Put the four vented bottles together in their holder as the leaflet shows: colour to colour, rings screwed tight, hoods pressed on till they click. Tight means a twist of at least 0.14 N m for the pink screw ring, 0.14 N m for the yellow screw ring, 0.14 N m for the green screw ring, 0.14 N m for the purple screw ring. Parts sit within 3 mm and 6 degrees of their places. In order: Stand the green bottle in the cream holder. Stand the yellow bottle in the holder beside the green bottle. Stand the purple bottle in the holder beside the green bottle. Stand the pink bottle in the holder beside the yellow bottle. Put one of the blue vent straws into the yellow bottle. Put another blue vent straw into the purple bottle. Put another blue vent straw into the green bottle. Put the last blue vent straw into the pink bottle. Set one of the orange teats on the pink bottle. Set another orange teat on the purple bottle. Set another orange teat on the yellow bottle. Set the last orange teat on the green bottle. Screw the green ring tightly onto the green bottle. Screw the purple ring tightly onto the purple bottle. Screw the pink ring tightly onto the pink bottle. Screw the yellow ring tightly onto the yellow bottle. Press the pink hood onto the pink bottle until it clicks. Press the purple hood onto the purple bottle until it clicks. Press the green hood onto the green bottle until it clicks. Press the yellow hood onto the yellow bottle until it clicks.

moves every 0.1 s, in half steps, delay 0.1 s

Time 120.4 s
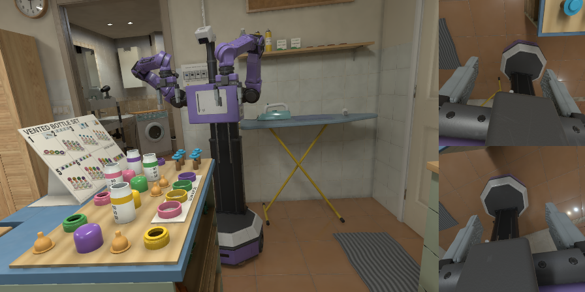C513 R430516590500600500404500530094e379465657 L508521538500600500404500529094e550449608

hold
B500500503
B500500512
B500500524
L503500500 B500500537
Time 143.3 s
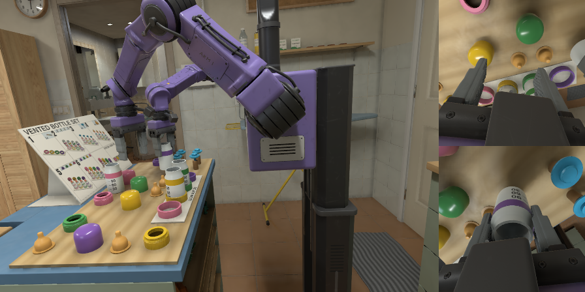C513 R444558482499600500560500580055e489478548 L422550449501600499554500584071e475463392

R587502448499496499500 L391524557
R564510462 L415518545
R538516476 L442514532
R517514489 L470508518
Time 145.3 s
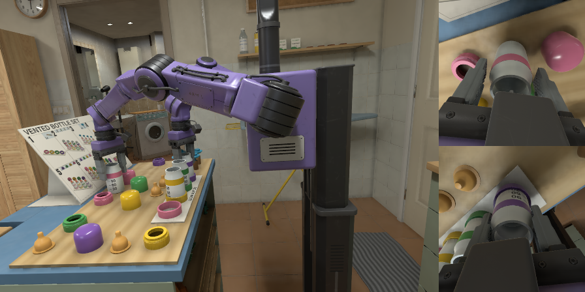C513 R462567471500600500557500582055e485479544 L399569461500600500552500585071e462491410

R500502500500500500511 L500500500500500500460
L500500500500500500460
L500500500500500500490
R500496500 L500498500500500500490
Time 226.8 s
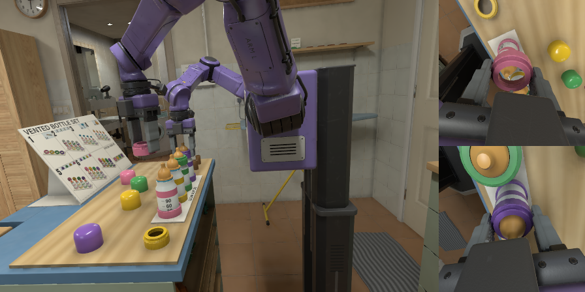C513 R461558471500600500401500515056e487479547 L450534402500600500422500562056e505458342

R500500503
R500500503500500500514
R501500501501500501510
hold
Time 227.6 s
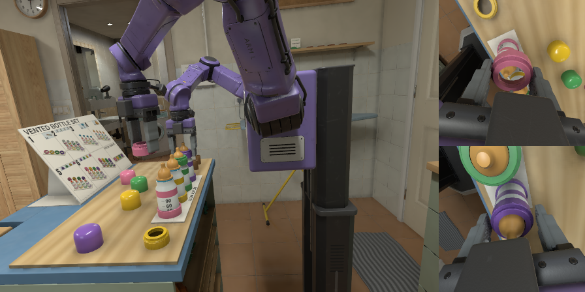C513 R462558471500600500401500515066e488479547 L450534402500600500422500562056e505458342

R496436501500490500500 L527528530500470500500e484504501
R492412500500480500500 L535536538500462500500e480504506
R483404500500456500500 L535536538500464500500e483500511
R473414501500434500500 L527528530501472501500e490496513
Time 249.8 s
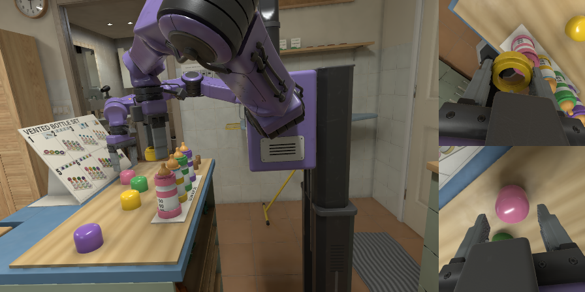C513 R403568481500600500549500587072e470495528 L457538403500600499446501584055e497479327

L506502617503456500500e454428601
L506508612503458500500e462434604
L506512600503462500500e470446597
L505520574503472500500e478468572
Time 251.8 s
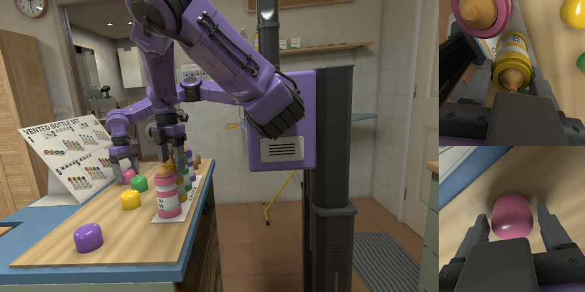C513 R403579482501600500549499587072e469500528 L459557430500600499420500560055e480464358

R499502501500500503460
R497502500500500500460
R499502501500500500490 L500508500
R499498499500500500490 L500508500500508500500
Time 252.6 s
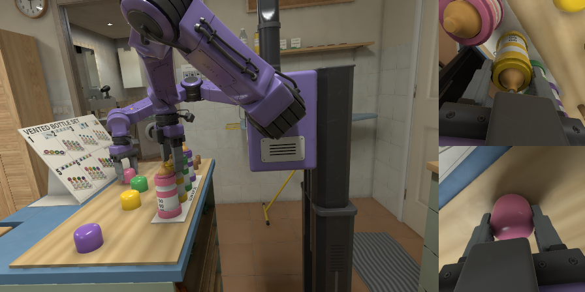C513 R403576481500600500549500587056e469499528 L459557430500600500453500588055e476469355

R504402499 L500510500500642500500e469562471
R506388497 L500508500500640500500e470562476
R510384493 L500508500501640499500e473562479
R516384487 L499508501501642499500e475562480
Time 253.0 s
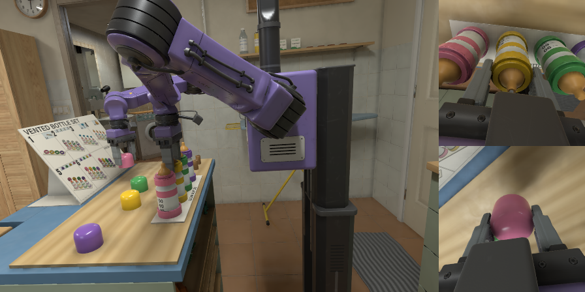C513 R404560481500600500549500587056e471492529 L459557430499600499525501597055e472477352

R527400479 L499510501501642499500e478558483
R536418473 L501508501501642499500e480556486
R534444475 L501508501501642499500e483556489
R526464480 L501508501501642499500e485556490
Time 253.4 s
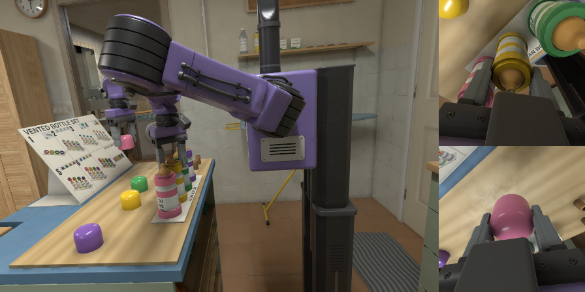C513 R409543477500600500549500587056e475483528 L459557430499600500589501545055e469486349

L500508503500642497500e483556494
R506494497 L501508501500642497500e484556496
L501508501500642497500e487554493
L501508501501640499500e490554493
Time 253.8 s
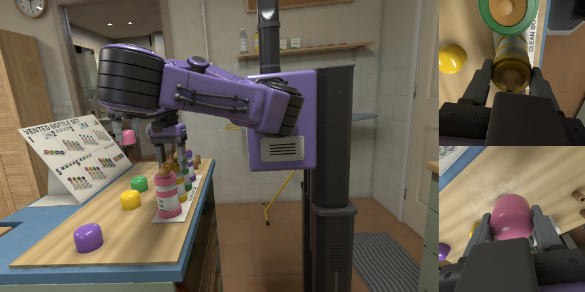C513 R411540475500600500549500587056e476480528 L459557430499600499592500462055e466495347

R500500500 L501508501501640499500e492550494
L503508500501642499500e492554500
L503508500499642499500e492554497
L503508500499642499500e491556503
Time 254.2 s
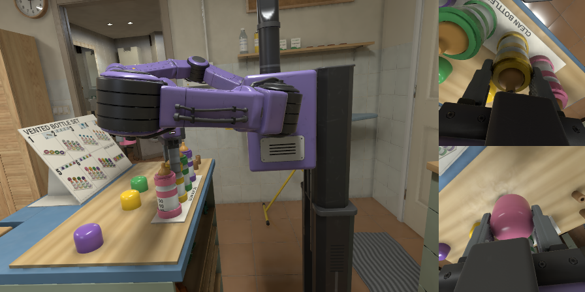C513 R411540475500600500550500587056e476480528 L459557430499600500532500405055e465503346

L503508500499642499500e493554504
L503508500500642497500e494554506
L503508500500642497500e496554507
L501508499499634499500e497552506
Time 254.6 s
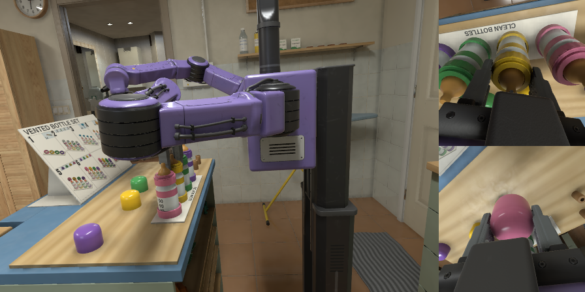C513 R411540475500600500550500587056e476480528 L459557430499600500450500413055e463512347

L501508499499594499500
L501508499499548499500
R500500500
hold
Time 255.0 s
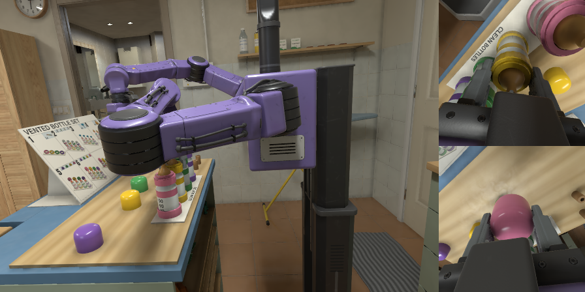C513 R411540475500600500549500587056e476480528 L459557431499600500414499449055e463518348

hold
L501508499500502500515
L501508499500502500511
hold
hold
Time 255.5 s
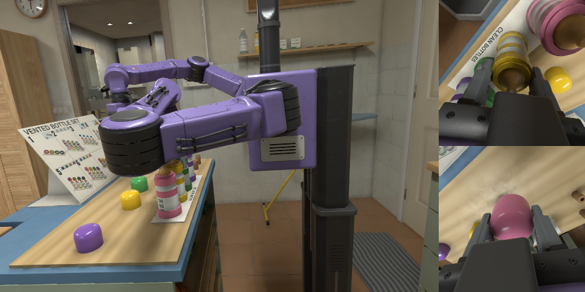C513 R411539475500600500549500587056e476480528 L459557430499600500413499450055e463518348

hold
hold
hold
hold
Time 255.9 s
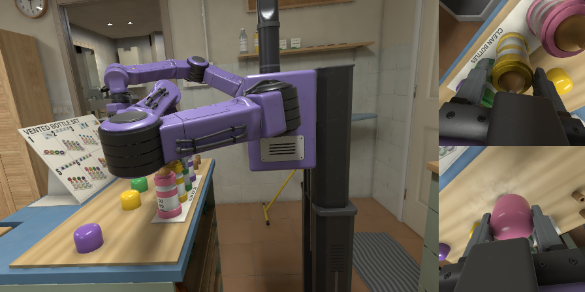C513 R411540475500600500549500587056e476480528 L459559430500600500413500450066e463519348

L500496500500474500500
L500494500500430500500
L500492500500386500500e503454492
L500494500500366500500e503454494
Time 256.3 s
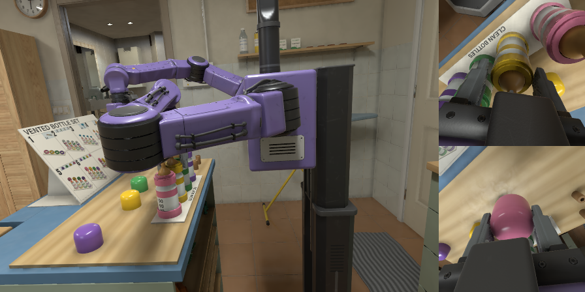C513 R411540475500600500549500587056e476480528 L459558430500600500427500432066e463516348

L500496500501360499500
L500498500501360499500
L500500500500360500500e507450496
L500500500500360500500
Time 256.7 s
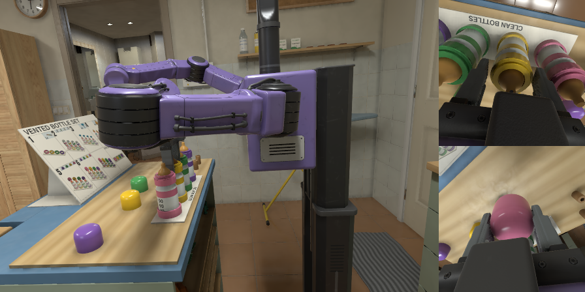C513 R411540475500600500549500587056e476480528 L459557430500600500503500400066e464508347

L500500500500360500500e507458501
L500500500500360500500
L500500500500360500500e510454501
L500498500500360500500e511452506
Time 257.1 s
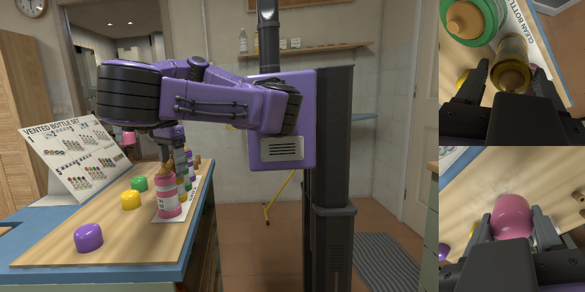C513 R411540475500600500549500587056e476480528 L459557430500600500577500436066e465499347

L500498500500360500500
L500498500500360500500e513454507
L500500500501360499500
L501500501501360499500e514456509
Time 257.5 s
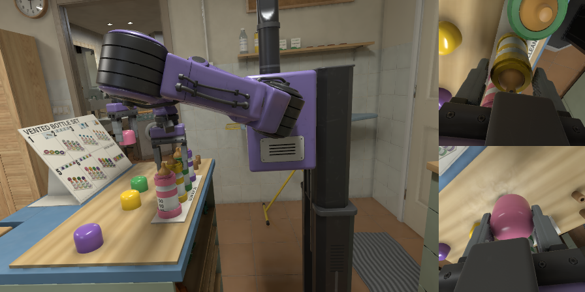C513 R411540475500600500549500587056e476480528 L459557430499600500599501517066e467490348

L501500501501360499500
L500500500500360500500e517450514
L500500500500360500500
L501500499500360500500e521450519
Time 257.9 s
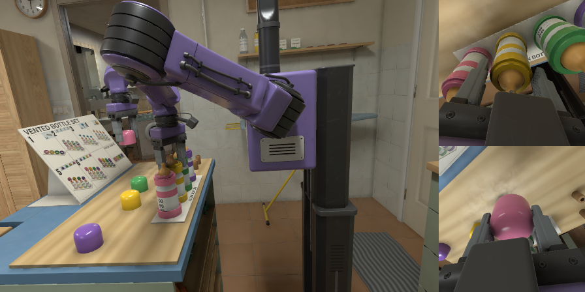C513 R411540475500600500549500587056e476480528 L459557430500600500552500585066e470482350

L501498499500360500500
L500498500500362500500e525450523
L500498500500362500500
L501500501500360500500e529448530
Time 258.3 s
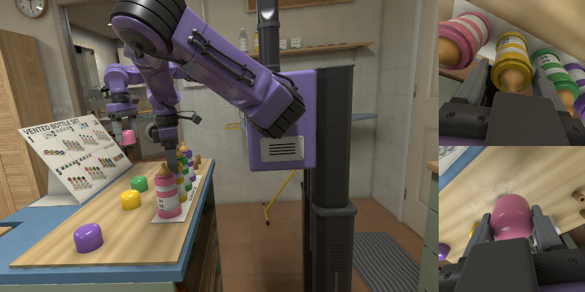C513 R411540475500600500549500587056e476480528 L459557430500600500470500596066e475472354

L500500500500386500500
L500500500500430500500
hold
hold
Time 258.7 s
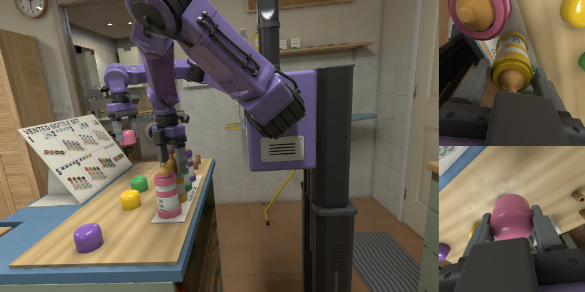C513 R411540475500600500549500587056e476480528 L459557430500600499420500560066e479464358

hold
L500500500500502500460
L501500501500502500460
L501500501500500500460
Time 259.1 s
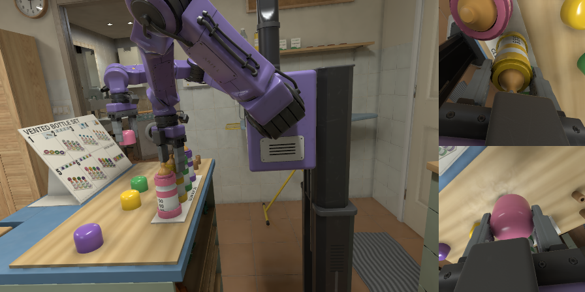C513 R411540475500600500549500587056e476480528 L459557430500600499420500560056e479464359

L501500501500500500490
L500500500501508499490
L500504500501548499490e486524483
L500506500501592499500e473544473
L501508501500626500500
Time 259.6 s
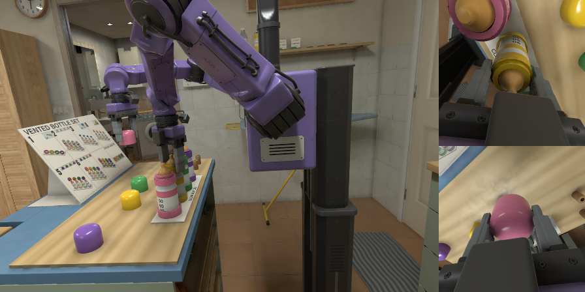C513 R411540475500600500549500587056e476480528 L459557430500600500425500566056e479465358

L500508500500638500500e465562467
L500510500500642500500e468564470
L500510500501642499500e469566471
L500510500501642499500e473560479
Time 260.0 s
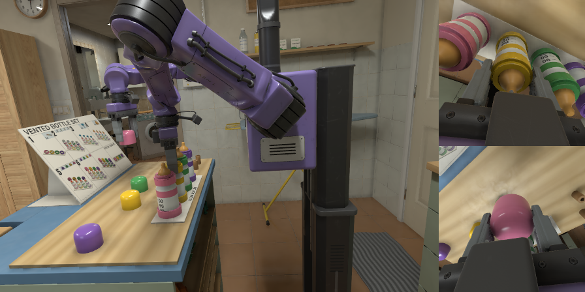C513 R411539475500600500549500587056e476480528 L459558430499600500493500600056e473474353

L500512500501642499500e476558481
L501512501500642500500e478558483
L501512501500642500500e479558487
L500514500499640499500e480558489
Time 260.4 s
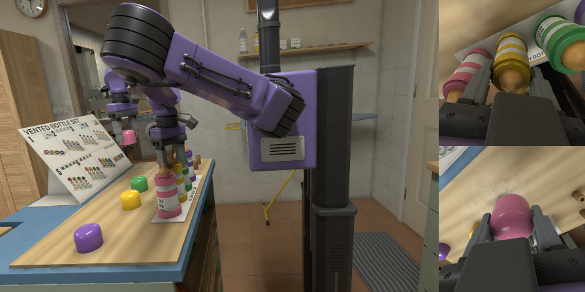C513 R411540475500600500549500587056e476480528 L459558430500600500571500570056e470484349

L500514500499640499500e482556490
L500516500499640499500e485556490
L500516500500642500500e486556491
L500516500499642499500e486556494
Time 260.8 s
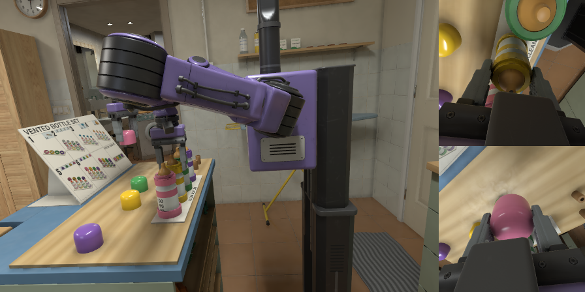C513 R411539475500600500549500587056e476480528 L459558430499600500600501493056e467492348

L500518500499642499500e487556496
L500518500499642499500e489556497
L500518500500642500500e492556497
L500518500501642499500e493556499
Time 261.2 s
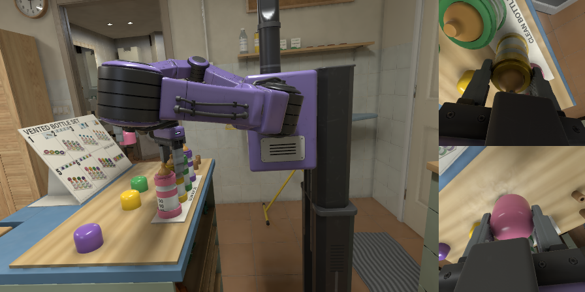C513 R411540475500600500549500587056e476480528 L459558430500600500560500420056e465501347

L500518500500642500500e494554497
L500518500499642499500e494556497
L500516500499642499500e493558501
L500516500499642499500e496558504
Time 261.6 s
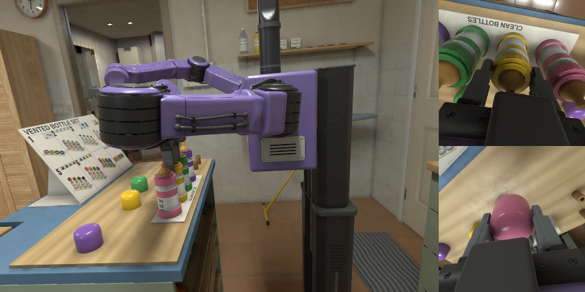C513 R411539475500600500549500587056e476480528 L459558430499600500480500402056e464509347

L501516499499634499500e497556506
L501516499499596499500
hold
L500516500499516499500
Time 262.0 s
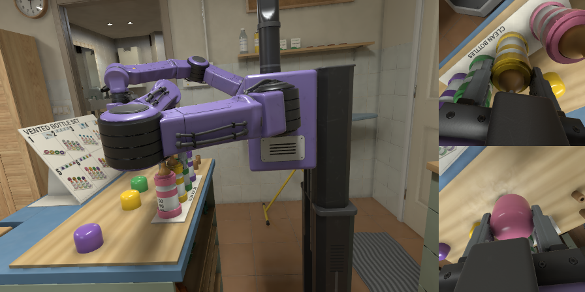C513 R411539475500600500549500587056e476480528 L459558430499600500417499444056e463516348

hold
hold
L501508499
L501502499
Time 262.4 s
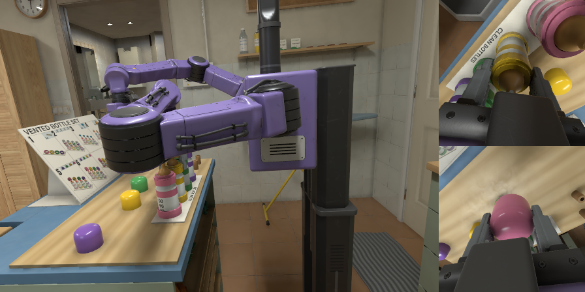C513 R411539475500600500549500587056e476480528 L459558430499600500414499449056e463517348

L501500499
L500500500500502500514
L501500499500502500510
hold
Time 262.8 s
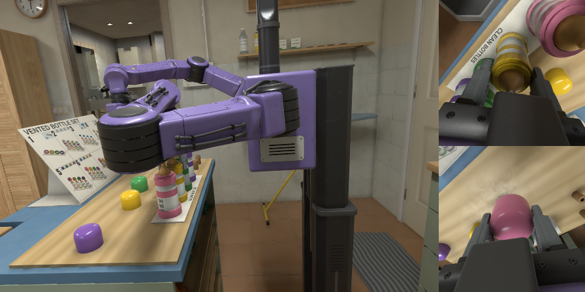C513 R411540475500600500549500587056e476480528 L459558430500600500413500450070e463517348

hold
L500498500
L499488501
L500474503500498500500
L500446506500496500500
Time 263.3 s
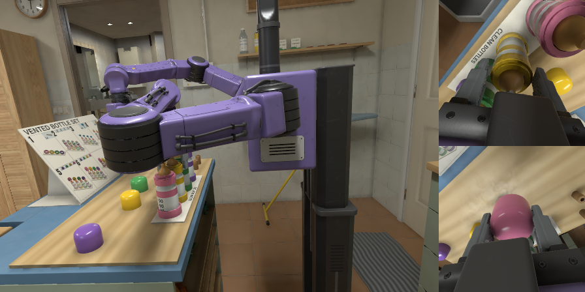C513 R411540475500600500549500587056e476480528 L459558430500600500413500451066e463516347

L503426511500490500500
L501416530500478500500e488432528
L504426550500464500500e483432551
L504454569500450500500e478442566
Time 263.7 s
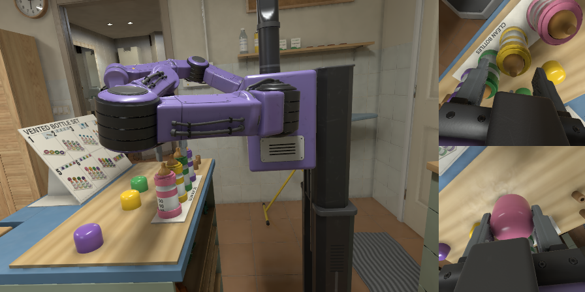C513 R411540475500600500549500587056e476480528 L459547432500600500416500446066e462507350

L505488582500442500500e477458573
L505522579500444500500
L504542566501452499500
L502546542501468499500
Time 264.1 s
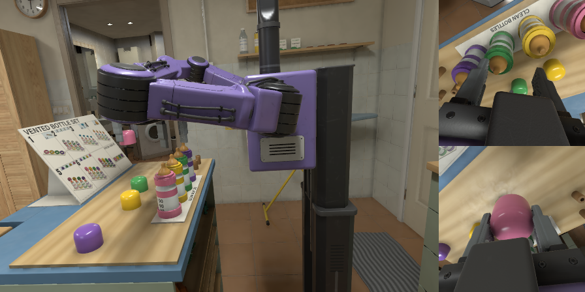C513 R411540475500600500549500587056e476480528 L460542445500600499437499422066e458499362

L501540521503482500500
L500524506
L501512501501498501500
hold
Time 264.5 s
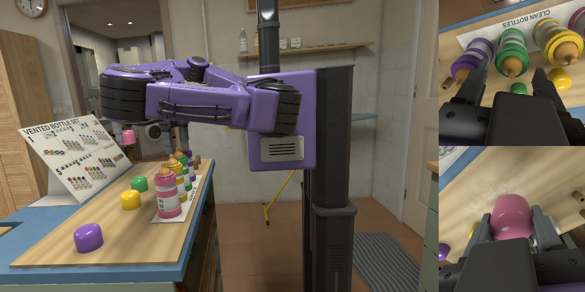C513 R411540475500600500549500587056e476480528 L460549451500600500450500413066e457500367

hold
hold
L499508499
L499516499
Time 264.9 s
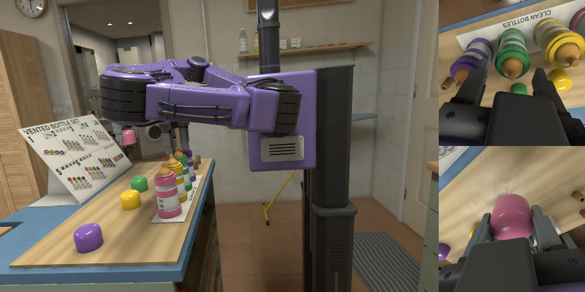C513 R411540475500600500549500587056e476480528 L460549451500600500450500413066e457501367

L499532499
L500542500e496530499
L500542500e496532499
L500532500e497524500
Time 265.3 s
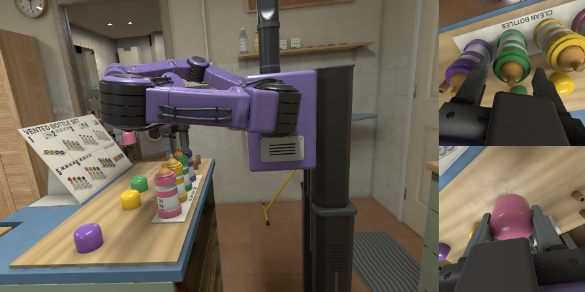C513 R411540475500600500549500587056e476480528 L460554451500600500450500414066e456503367

Le499512501
L500506500500500500460
L500500500500500500460
L500500500500500500460
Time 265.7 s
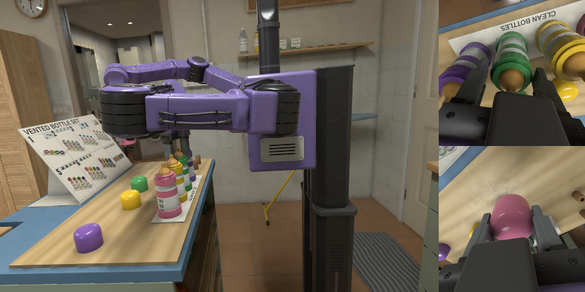C513 R411539475500600500549500587056e476480528 L460558451500600500450500413066e456507367

hold
hold
L500500500500500500490
L500502500500506500490
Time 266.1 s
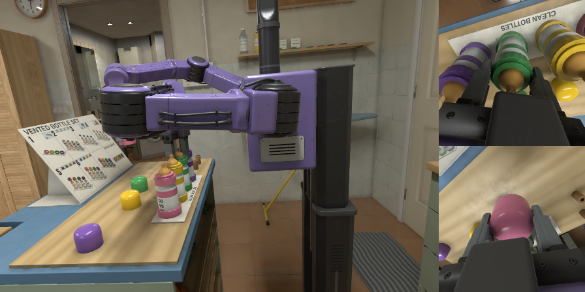C513 R411540475500600500549500587056e476480528 L460558451500600500450500413057e456507367

L500508500500534500490
L500514500500564500500e497536503
L500518500500588500500e496554504
L500522500500596500500e497556506
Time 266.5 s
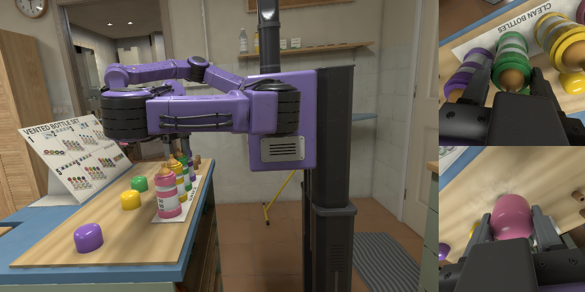C513 R411539475500600500549500587056e476480528 L460558451500600500432500427057e456509367

Re501496499 L499522499500600500500e499556504
L499522499499596499500e500550506
L499516499499568499500e501542504
Le501528501
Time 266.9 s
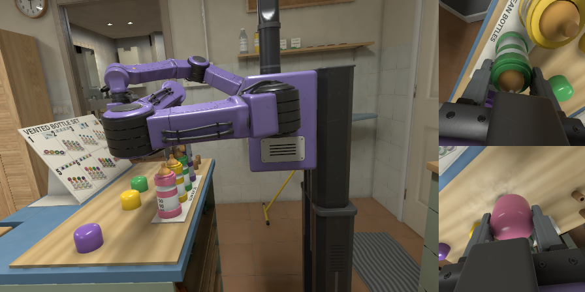C513 R411539475500600500549500587056e476480528 L460559451500600500402500480057e455518368

hold
hold
hold
L500506500
L500496500
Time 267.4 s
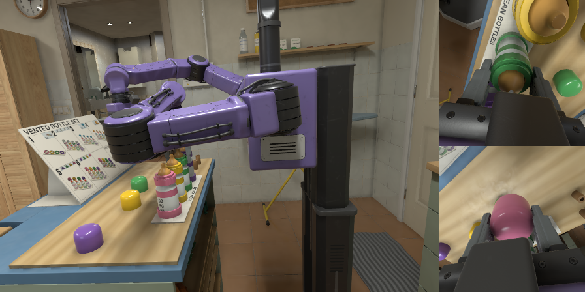C513 R411539475500600500549500587056e476479528 L460559451500600500401500484056e455519368

hold
L500496500500502500514
L501498499500502500510
L501498499
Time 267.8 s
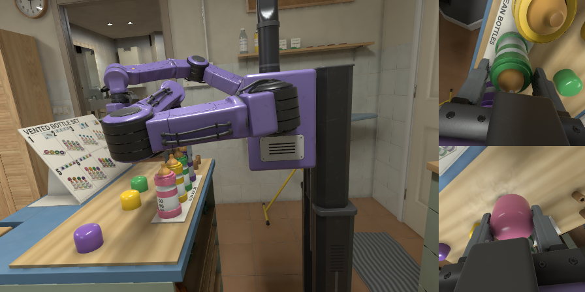C513 R411540475500600500549500587056e476479528 L460558451500600500401500485071e455518368

L501498499500500500500
L500498500
L500486500
L500470500
